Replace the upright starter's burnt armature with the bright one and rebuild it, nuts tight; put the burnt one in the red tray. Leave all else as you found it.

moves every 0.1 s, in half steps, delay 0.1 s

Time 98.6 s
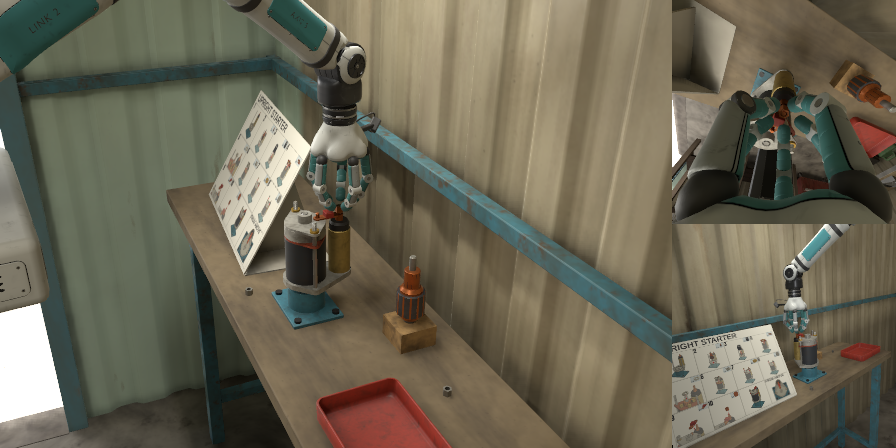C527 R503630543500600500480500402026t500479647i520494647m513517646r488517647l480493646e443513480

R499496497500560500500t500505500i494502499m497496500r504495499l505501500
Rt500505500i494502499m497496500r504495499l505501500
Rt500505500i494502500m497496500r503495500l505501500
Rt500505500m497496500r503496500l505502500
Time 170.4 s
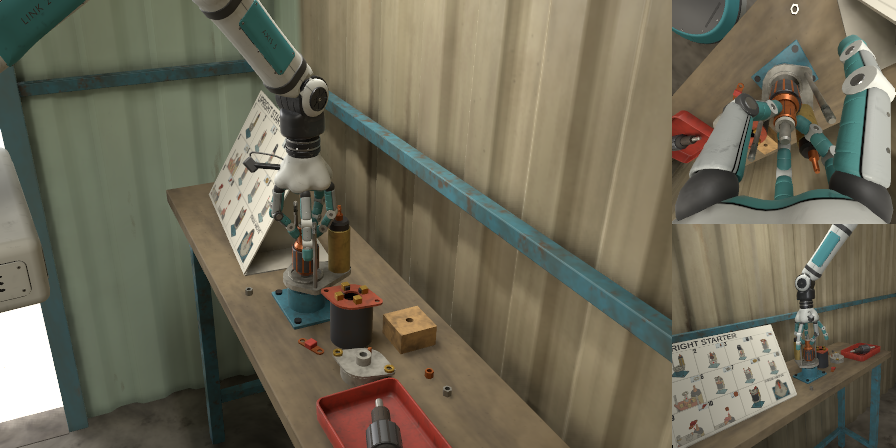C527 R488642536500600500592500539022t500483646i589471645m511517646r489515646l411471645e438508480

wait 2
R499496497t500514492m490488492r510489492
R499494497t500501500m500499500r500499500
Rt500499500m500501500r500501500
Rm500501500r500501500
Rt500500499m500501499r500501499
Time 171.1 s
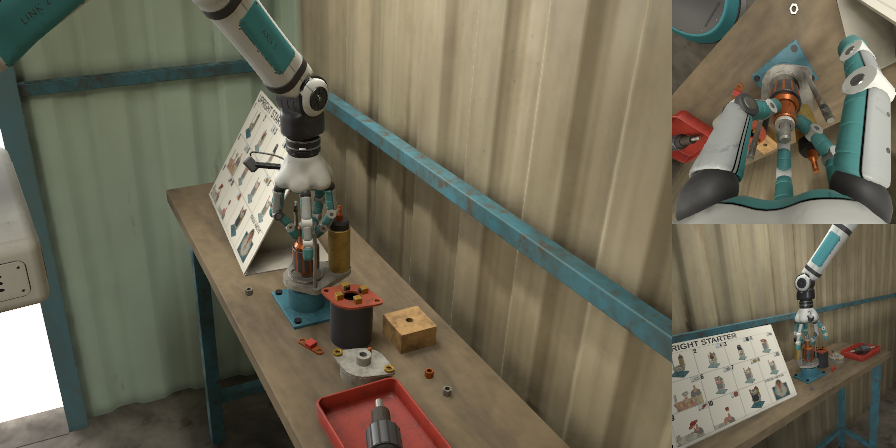C527 R488642536500600500592500539025t500480647i589471645m513518647r488516647l411471645e438509481

Rt500500499i502499499l498500499
Rt500495499i503499499m503504499r497504499l497499499
Rt500491499i513496493m505506500r495506500l489496494
R499500494t500491500i516495490l487496492
Rt500495501i515495490m502503501l487496492
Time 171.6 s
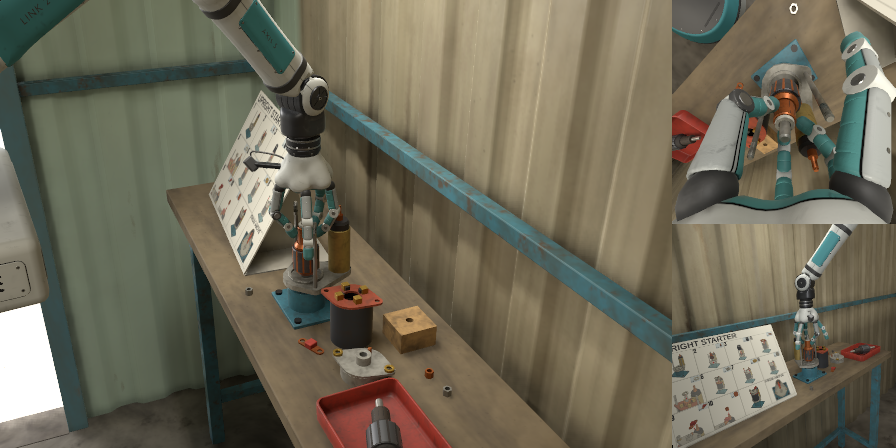C527 R488642536500600500592500539034t500475646i593470643m515521646r486520646l407470643e438509480

Rt500499501i511496491m501500501l488496491
Ri508497494l491497493
Rl494498494
Ri503499497l496499496
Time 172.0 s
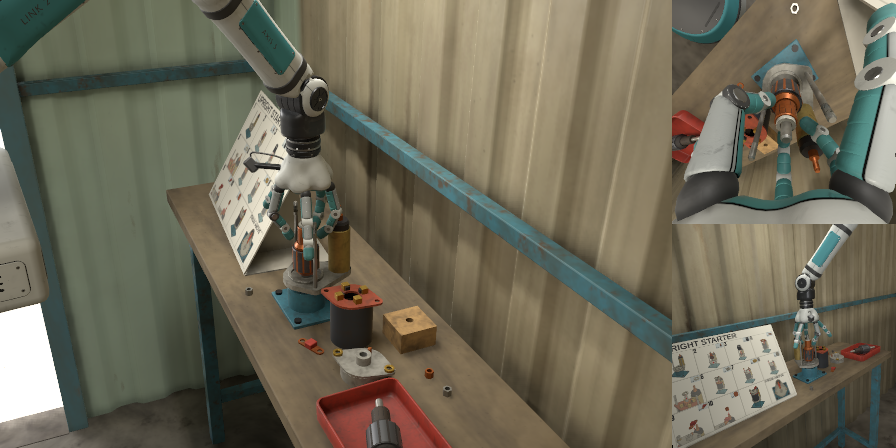C527 R488642535500600500592500539042t500471647i609464632m517524647r483523646l391465633e438509480

R499488497i501500499
R499468497
R498454496
R498450496
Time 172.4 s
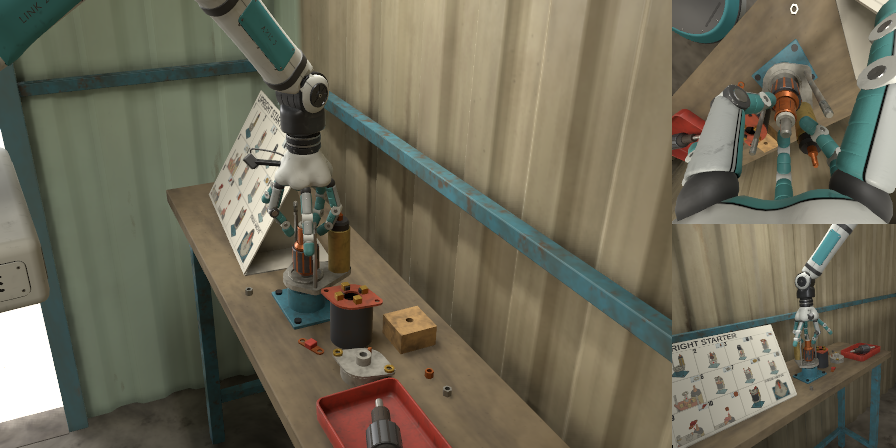C527 R488639536500600500592500539042t500471647i612463629m517523647r483523646l388464629e438507480

R505450489500490500500t500497500m502503500r498503500
R517452476500476500500t500493500m504506500r496506500
R535470456500456500500t500490500m505508500r494508500
R553496434500434500500t500489500m506509500r494509500
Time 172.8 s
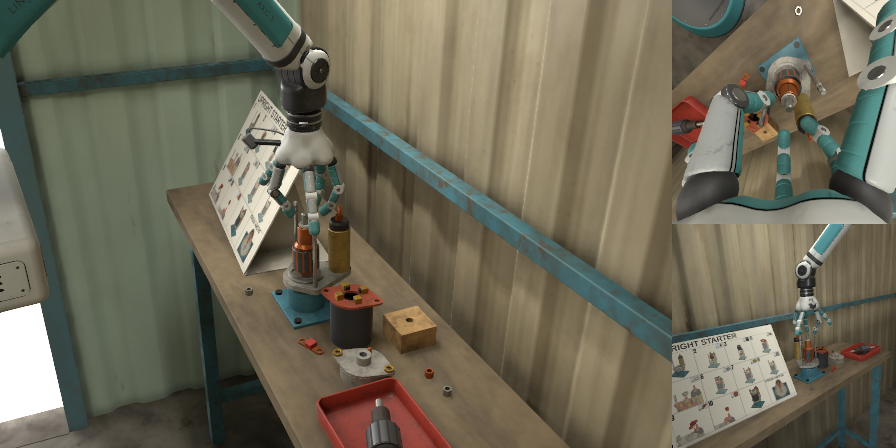C527 R489629533500600500588500547047t500468647i613463629m519525647r481525646l388464629e436501475

R562524423500422500500t500489500m507509500r493510500
R562544423500420500500t500489500m507510500r493510500
R553562434500436500500t500489500m507510500r493510500
R540574447498462499500
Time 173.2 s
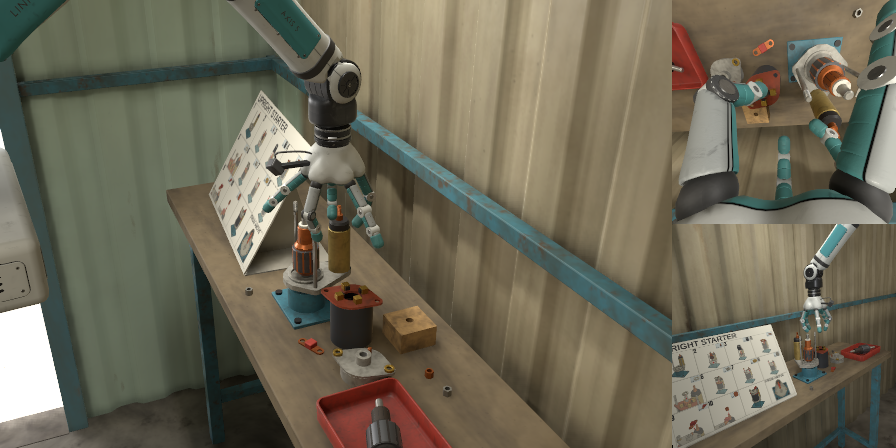C527 R502633518500600500551500586074t500454647i613463629m526536647r474536646l388464629e443502470

R524572465499484497500
R511556483
R503532492
R500512496500500500500
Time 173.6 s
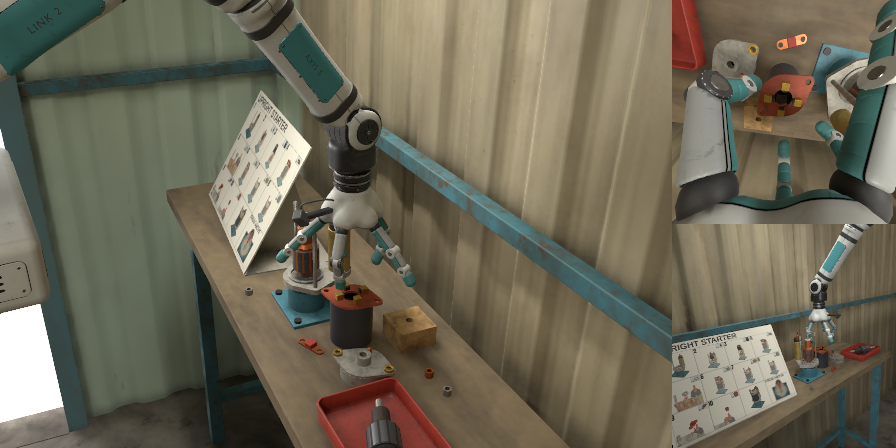C527 R508648511500600500534500594090t500447647i613463629m531543647r469543646l388464629e451512469

hold
hold
hold
hold
R498516499
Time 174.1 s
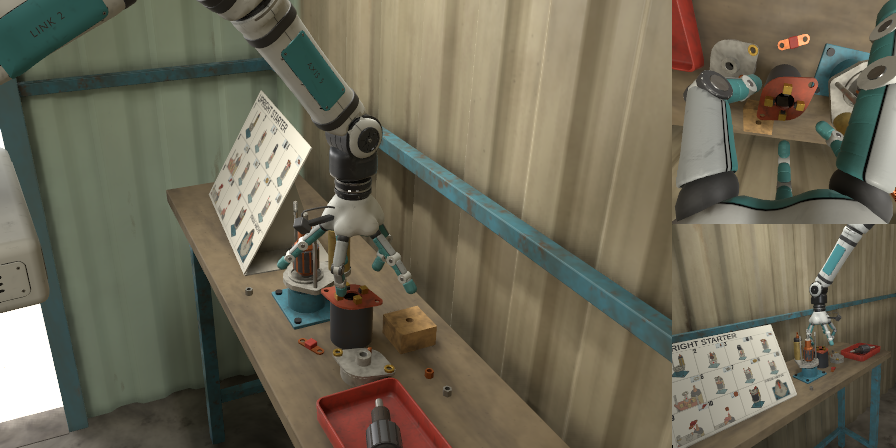C527 R508650510500600500534500594090t500447647i613463629m531543647r469543646l388464629e451513470

R498536499
R499540497
R499534497
R499530497
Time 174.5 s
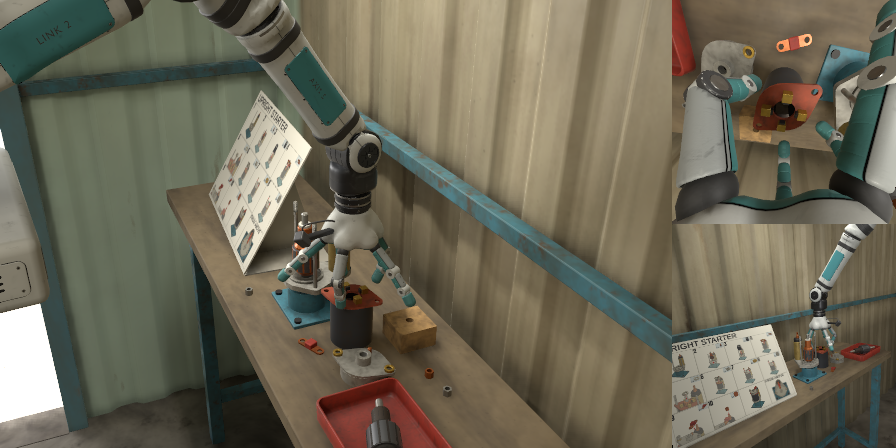C527 R508657511500600500534500594090t500447647i613463629m531543647r469543646l388464629e453517471

R499528497t500502500m499498500r501499500
R499518497t500505500m497496500r503496500
Rt500505500
Rt500505500m497496500r503496500
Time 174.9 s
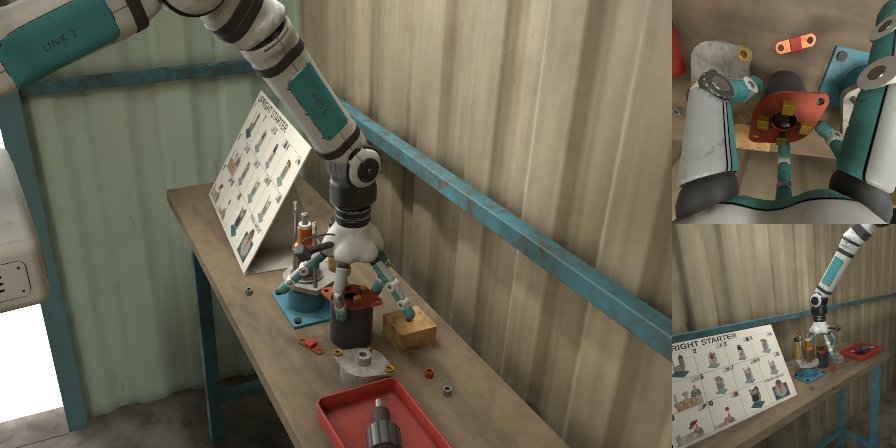C527 R508663511500600500534500594085t500450647i613463629m530541647r470541646l388464629e455522472

Rt500506500m497496500r503496500
Rt500506500m497495500r503496500
Rt500506500m497495500r503496500
Rt500503500m499498500r503496500
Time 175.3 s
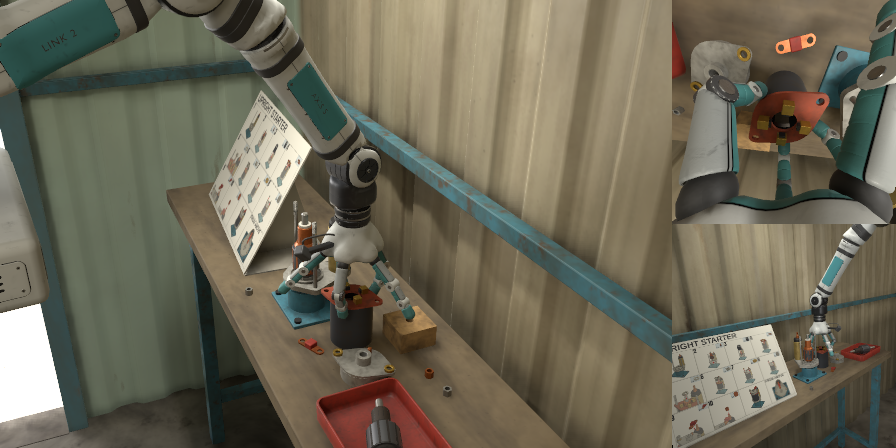C527 R508662511500600500534500594073t500456647i613463629m526536647r474537647l388464629e455522472

Rt500506498m497496498r502496499l500500501
Rt500517494i495502504m491488495r508489496l502500502
Rt500527489i494502505m485481492r513482493l505501505
R499494497t500528488i494502505m485479491r515480492l506502505
R498468499t500528488i494502505m485479491l506502505
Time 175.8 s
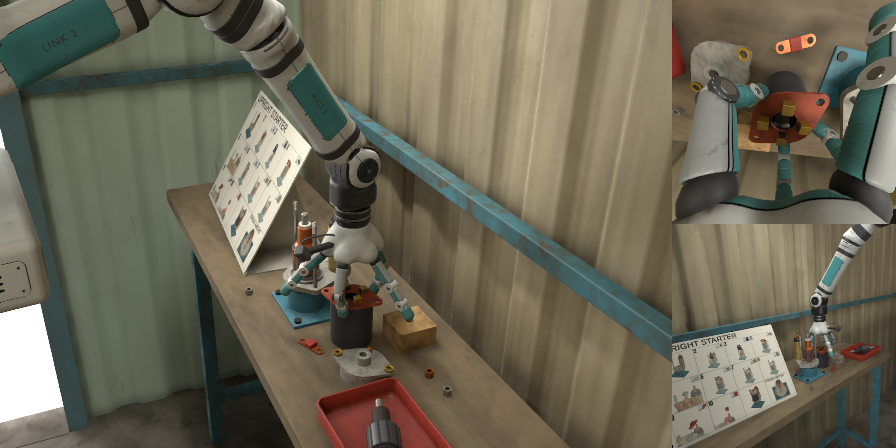C527 R508663511500600500534500594070t500459646i608465633m525535646r474536646l390464632e455522472

R498436499i494502505r515479491l506502505
R499400502i494502504l506502505
R494376501500502500500i494502504l506502504
R494366506500512500500i493502504l506502504
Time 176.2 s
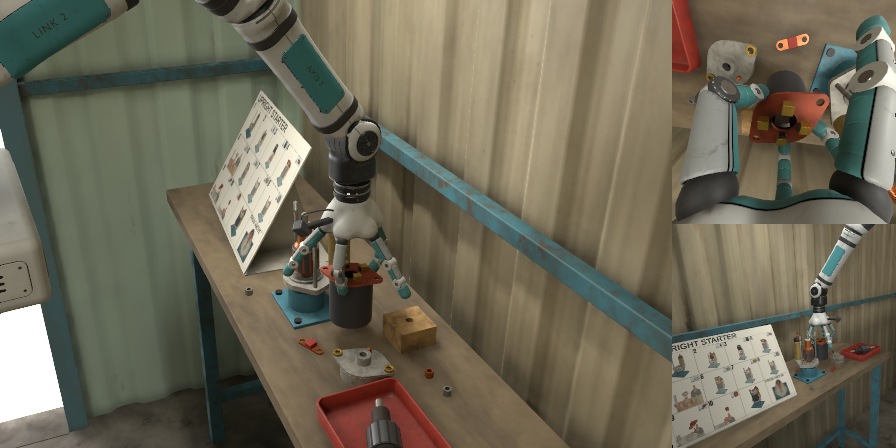C527 R508648511500600500535500594070t500459646i601467638m525535646r475536646l397467638e451514470

R489368510500524500500i493502504l505502503
R485372517500536500500i493502504l506502504
R479376522500546500500i494502503l506502503
R469384535500550500500i495502503
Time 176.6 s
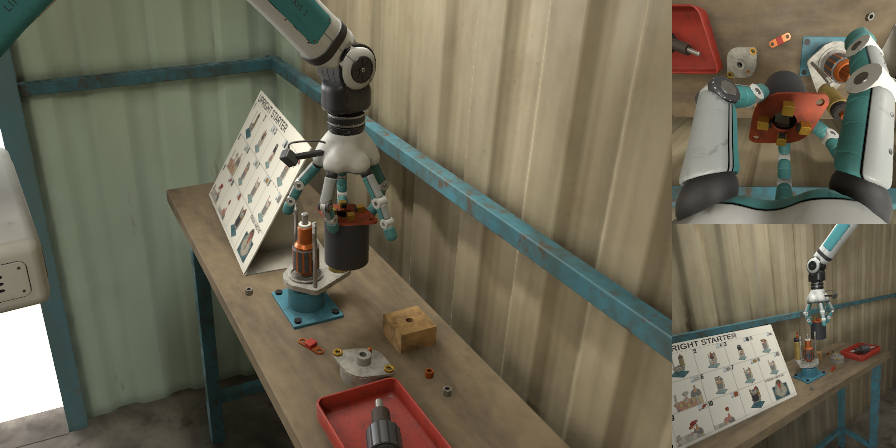C527 R505621514501600500554500584069t500459646i594470643m525535646r475536646l404469642e442498465

R460394546500552500500
R449422560502550501500l504501502
R442458567502544501500
R444502564499538502500
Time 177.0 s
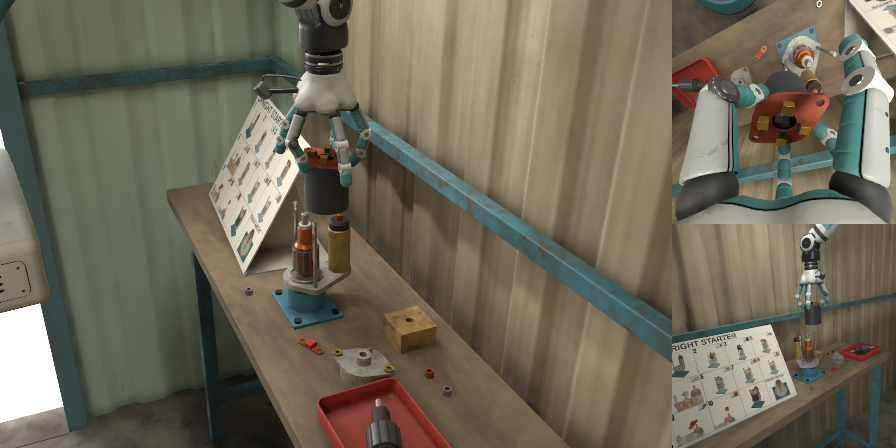C527 R496602526501600500581500558069t500459646i590471645m525535646r475536646l409470644e431489464

R453536553500530500500
R473550528502520501500
R490546505502510501500
R499540497
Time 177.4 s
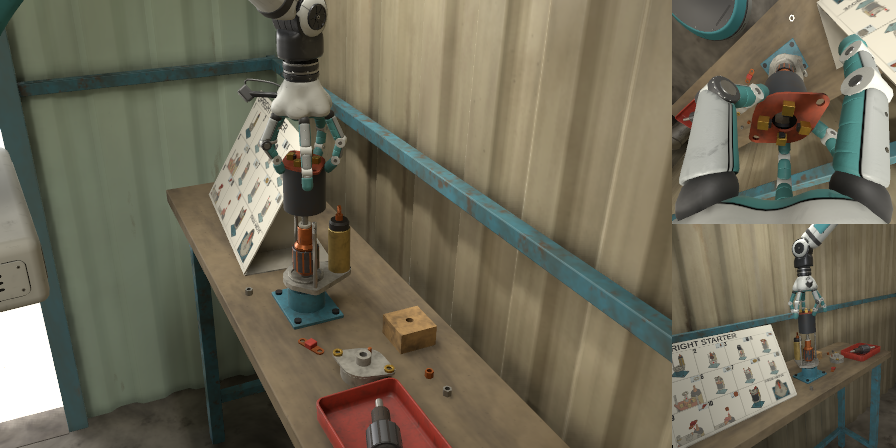C527 R487611536500600499591500541069t500459646i590471645m525535646r475536646l411471645e430493471

R498538496
R499538497
R499538497
R499536497
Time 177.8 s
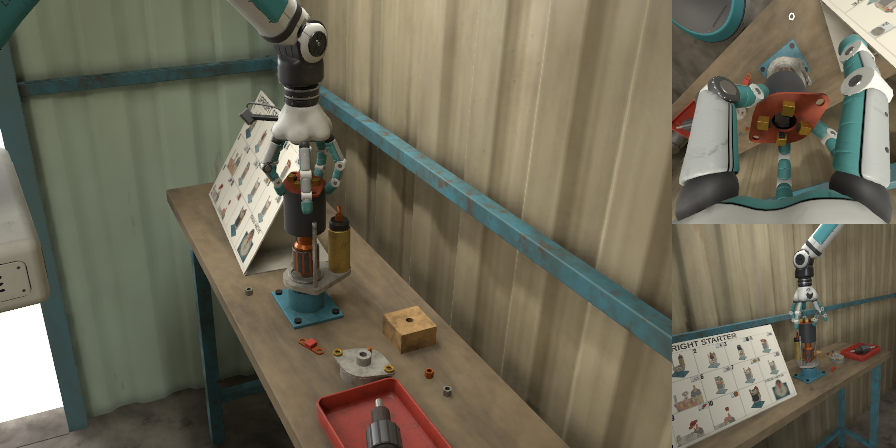C527 R488621536500600500592500540069t500459646i590471645m525535646r475536646l411471645e432497474

R498530496
R498514496
hold
R499492497
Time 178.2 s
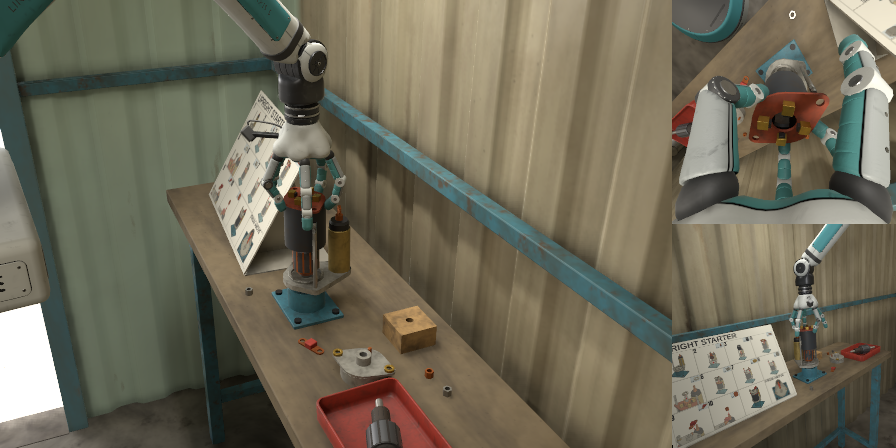C527 R487628536500600500591500540069t500459646i590471645m525535646r475536646l411471645e434500476

hold
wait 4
R499494494
R499496494
R498498496
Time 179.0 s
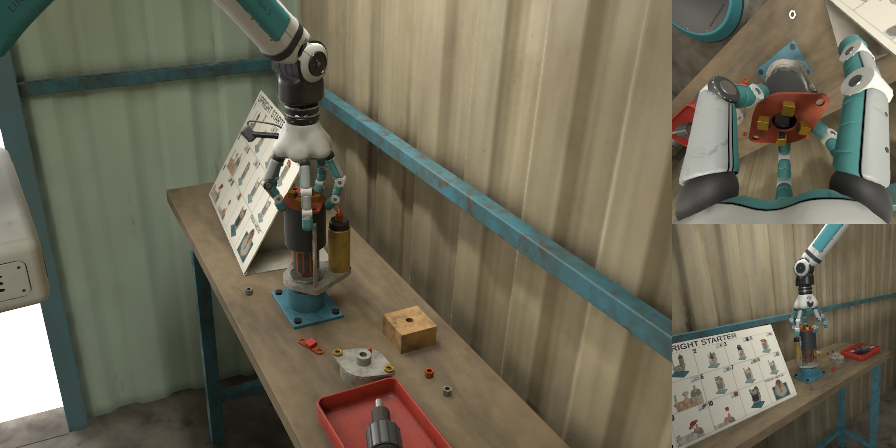C527 R487628536500600500591500540069t500459646i590471645m525535646r475536646l411471645e434500476

R498500496
R499502497
R499502497
R499502497
